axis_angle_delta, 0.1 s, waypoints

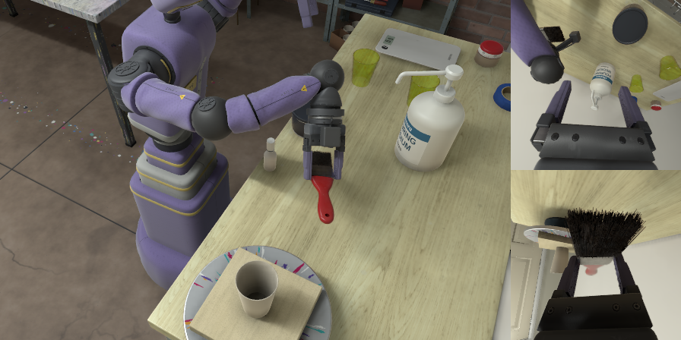R 513 -192 152, 27 -62 -74, 82 55 -15, 48. L 385 23 334, 36 -16 -92, -19 95 -24, 68. Camera 626 -724 801, -27 57 -77, 90 43 0

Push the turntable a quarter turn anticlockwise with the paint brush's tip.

right position: -1.5 -1.9 1.6; rotation: -0.74 0.00 -0.67 5.2; gripper: 3.9
left position: 0.3 0.0 0.3; rotation: -0.48 -0.88 -0.04 1.1
